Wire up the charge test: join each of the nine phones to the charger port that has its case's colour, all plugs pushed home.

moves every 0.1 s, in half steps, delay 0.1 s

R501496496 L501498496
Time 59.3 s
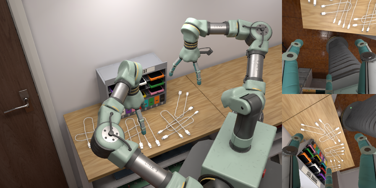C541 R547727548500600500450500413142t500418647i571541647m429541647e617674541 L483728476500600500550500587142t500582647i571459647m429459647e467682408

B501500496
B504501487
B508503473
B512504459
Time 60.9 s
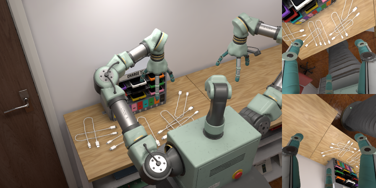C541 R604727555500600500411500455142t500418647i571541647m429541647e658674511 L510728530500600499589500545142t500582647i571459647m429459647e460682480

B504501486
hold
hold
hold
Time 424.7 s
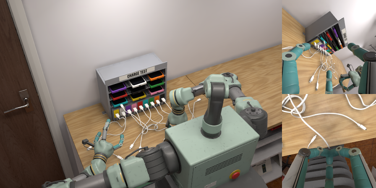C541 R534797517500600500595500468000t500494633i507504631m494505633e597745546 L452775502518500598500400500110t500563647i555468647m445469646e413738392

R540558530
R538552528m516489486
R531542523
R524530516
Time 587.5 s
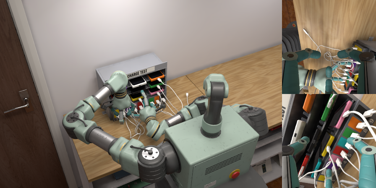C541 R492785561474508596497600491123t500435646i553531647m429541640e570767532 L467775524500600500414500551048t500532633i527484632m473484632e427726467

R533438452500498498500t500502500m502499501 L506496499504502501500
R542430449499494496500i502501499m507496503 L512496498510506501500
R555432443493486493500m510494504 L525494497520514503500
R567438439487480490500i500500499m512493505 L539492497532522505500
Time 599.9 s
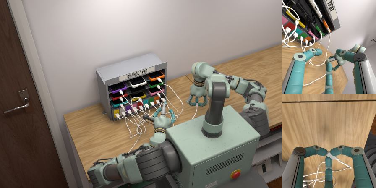C541 R561793563500600500488500401012t500486631i512506631m488506631e623750541 L519767530518501598500400501044t500530646i526485647m474485647e445784448

R377418442e393432541 L510504501
R379420442498506500500t500504497i491496495m509496495 L521512507
R385422445498506500500 L531518510
R400432451 L535522511
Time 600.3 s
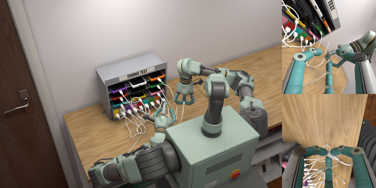C541 R544782555500600499485499401012t500486631i512506631m488506631e611741546 L520768531518501598500400501044t500530646i526485647m474485647e446785449

R423446463500504500500 L531520510
R449464475500504502500 L525514508
R472478484
L508502501
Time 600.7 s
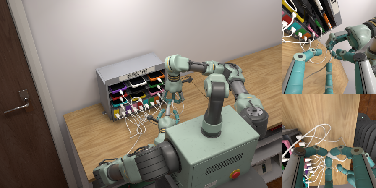C541 R530773549500600499482499402012t500486631i512506632m488506632e598732549 L525772533518501598500400501044t500530646i526485647m475485647e451788450

hold
hold
hold
R500498498
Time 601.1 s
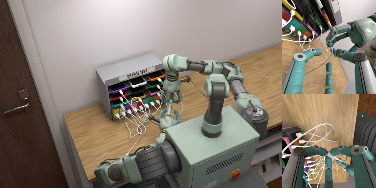C541 R528772548500600499481499402012t500486631i512506632m488506632e596731549 L526772533519501598500400501044t500530646i526485647m474485647e452788451

hold
R502500500
hold
hold
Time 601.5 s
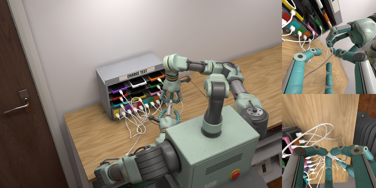C541 R528772548499600499482499402012t500486631i512506632m488506632e596731549 L526772533519501598500400501044t500530646i526485647m474485647e452788451

R500498500
hold
hold
hold
L504492515488498502500t500496500i497502500m504502500
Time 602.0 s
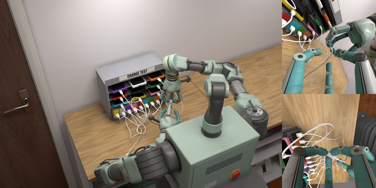C541 R528772549499600499482499402012t500486631i512506632m488506632e596731549 L526772533519501598500400501044t500530646i526485647m474485647e452788451

L506486531477498507500i496502500m505503500
L510482544471500508500t500495500i496502500
L513484548475500508500t500495500i496502500m505503500
L510492542481500505500t500495500i496502500m505503500
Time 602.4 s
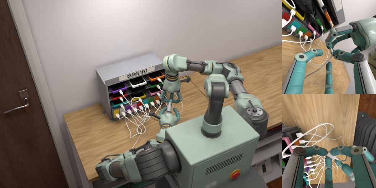C541 R528772548499600499482499402012t500486631i512506632m488506632e596731549 L526771537518510598502401510036t500526646i523487647m478487647e453786456

L507496533t500495500i496502500m505503500
L505498521t500495500i496503500m505503500
L502500512t500495500i496503500m505503500
Lt500495500i496503500m505503500
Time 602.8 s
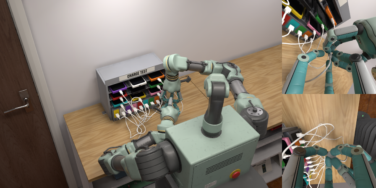C541 R528772549499600499482499402012t500486631i512506632m488506632e596731549 L528771543517518597505402518024t500520646i519489647m484491647e456783463

Lt500495500i496502500m505503500
Lt500498500i495502500m505503500
Lt500501500i495502500m501501499
Li495503500
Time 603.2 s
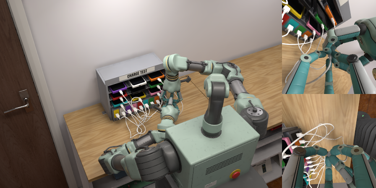C541 R528772549499600499482499402012t500486631i512506632m488506632e596731549 L528771544517519597505402518015t500516647i514492647m488493648e456783464

Li495503500m500500499
Li495504500
Li494504499
Li494504499
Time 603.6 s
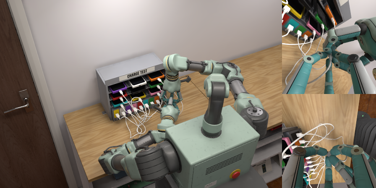C541 R528772549499600499482499402012t500486631i512506632m488506632e596731549 L528771544517519597505402518013t500517647i509494648m488493647e456783463

Lt500492497i490507494m510506495
Lt500478488i474516478m527516480
Lt500466476i464523459m538522462
Lt500465473i463523454m537522458
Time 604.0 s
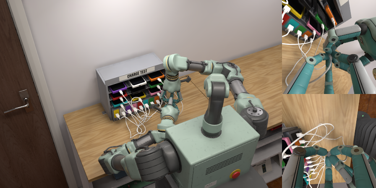C541 R528772549499600499482499402012t500486631i512506632m488506632e596731549 L528771544517519597505402518004t500515646i504496646m492495645e456783463

L502496498t500465474m536522460
R500496498t500503498i493497496m507497496 Li464523456
R502490500t500501500i498499499m502499499 Lt500467475
R505482505t500499500i501500500m499500500 L498496498
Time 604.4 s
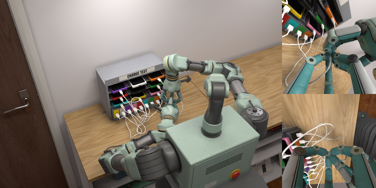C541 R529772549499600499482499402012t500486631i512505632m488506632e596731549 L528771544517519597505402518001t500513645i503496645m494495644e456783464

R520470515t500498500i502501500m498501500 L490496497502492500500
R537460525t500496500i503502500m497502500 L476498497504484501500e509510495
R546454531t500495500i504503500m498501498 L452498497506466501500t500466475
R548454533502500498500t500487502i511507501m497502495 L428496498508452501500
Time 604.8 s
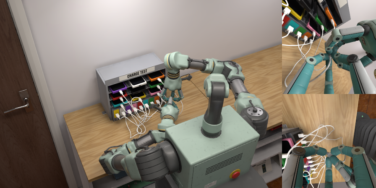C541 R530769550500600498482498402021t500484631i514506632m479512637e598729549 L527770545515517597504402517001t500514645i503497645m494496643e457783464

R533458527t500486502i513509500m502500490 L403496498510436499500m535521461
R516468512m507501491 L391490501514430500500
R498480502m499502499 L398492506512434500500
Rt500498499e488502500 L403496516512440500500
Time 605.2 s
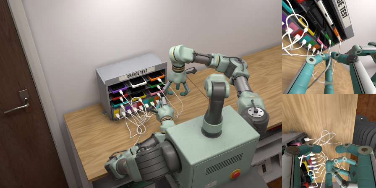C541 R536763555500600499482499402044t500470633i525514632m473515631e603724549 L514770545487512598500401513001t500513645i504497645m495496643e464790460

L414500536508456499500
R498496498502500500500m500500501 L426508552506472499500
L441514560
L454522556502494500500
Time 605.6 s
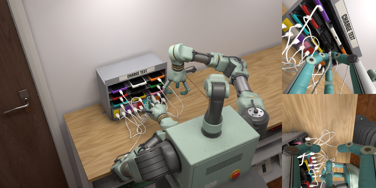C541 R536762555500600499482500402048t500468632i528516632m472516632e602724549 L499770550461508592497400507001t500513645i504497645m495496643e468793460

L468522540
L482518526
hold
L497504504
